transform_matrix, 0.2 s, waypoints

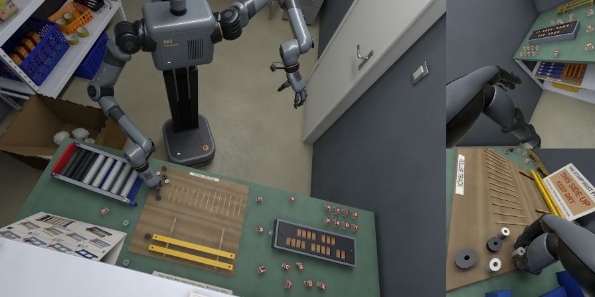R 562 -266 30, -1 0 -100, 94 35 -1, 9, tips 17 34 123, 25 61 124, 6 60 124, -13 40 64. L 399 442 324, 0 0 -100, -90 -43 0, 96, tips 17 13 122, 29 -106 123, 6 -107 125, -18 -107 121. Base. Camera 951 -139 1178, -39 20 -90, 29 95 9
right matrix: -0.354 0.935 -0.005 0.562 0.935 0.354 -0.002 -0.266 0.000 -0.006 -1.000 0.030; gripper: 0.009; thumb: 0.017 0.034 0.123; index: 0.025 0.061 0.124; middle: 0.006 0.060 0.124; ring: -0.013 0.040 0.064
left matrix: 0.432 -0.902 0.002 0.399 -0.902 -0.432 -0.001 0.442 0.002 -0.002 -1.000 0.324; gripper: 0.096; thumb: 0.017 0.013 0.122; index: 0.029 -0.106 0.123; middle: 0.006 -0.107 0.125; ring: -0.018 -0.107 0.121
base: 0.000 0.000 0.000

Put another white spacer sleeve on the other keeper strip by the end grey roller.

right matrix: -0.354 0.935 -0.005 0.562 0.935 0.354 -0.002 -0.266 0.000 -0.005 -1.000 0.054; gripper: 0.000; thumb: 0.017 0.040 0.121; index: 0.025 0.057 0.123; middle: 0.006 0.057 0.123; ring: -0.013 0.040 0.061
left matrix: 0.432 -0.902 0.003 0.399 -0.902 -0.432 -0.001 0.442 0.002 -0.002 -1.000 0.324
